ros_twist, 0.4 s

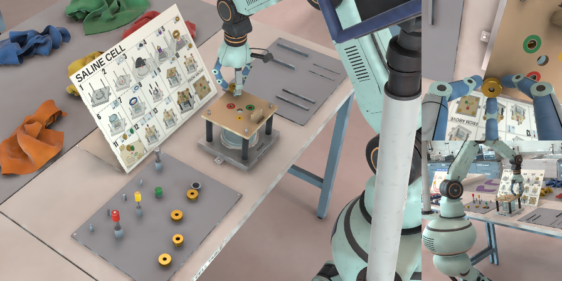R 484 -128 131, 0 0 -100, 21 98 0, 34, tips 0 -24 147, 22 13 146, -22 13 147. Base. Camera -181 870 1100, 43 -57 -70, -80 -60 -1

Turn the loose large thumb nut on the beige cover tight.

twist: {linear: {x: 0.000, y: 0.000, z: 0.000}, angular: {x: 0.00, y: 0.00, z: -0.62}}
gripper: {position: 0.024}
thumb: {thumb_x: 0.000, thumb_y: -0.005, thumb_z: 0.001}
index: {index_x: -0.010, index_y: -0.006, index_z: 0.000}
middle: {middle_x: 0.004, middle_y: -0.004, middle_z: 0.000}
cmd_vel: {linear: {x: 0.000, y: 0.000}, angular: {z: 0.000}}
